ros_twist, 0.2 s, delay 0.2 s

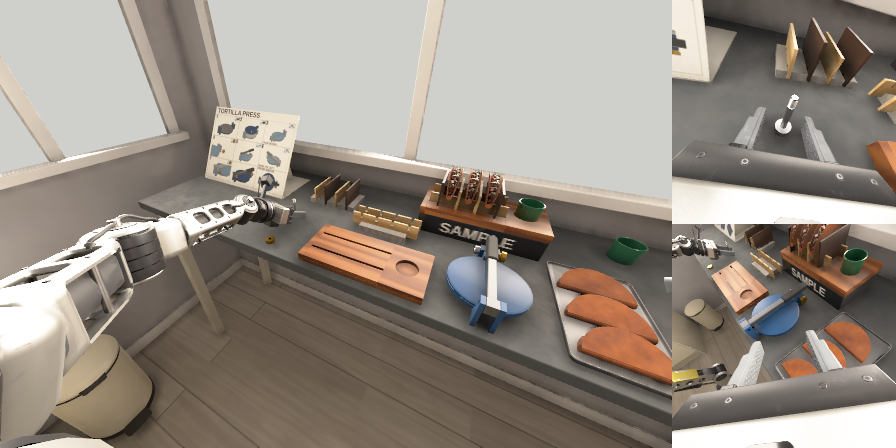R 528 -296 196, 42 67 -61, 85 -53 0, 60. L 694 441 17, 87 -17 -47, -20 -98 0, 51. Base. Head 24 34. Camera 121 36 438, 75 34 -56, 41 -91 0

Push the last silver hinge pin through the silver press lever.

right_twist: {linear: {x: 0.000, y: 0.000, z: 0.000}, angular: {x: 0.00, y: 0.00, z: 0.00}}
right_gripper: {position: 0.060}
left_twist: {linear: {x: 0.000, y: 0.000, z: 0.003}, angular: {x: 0.00, y: 0.00, z: 0.00}}
left_gripper: {position: 0.000}
cmd_vel: {linear: {x: 0.000, y: 0.000}, angular: {z: 0.00}}
head: {pan: 0.00, tilt: 0.00}
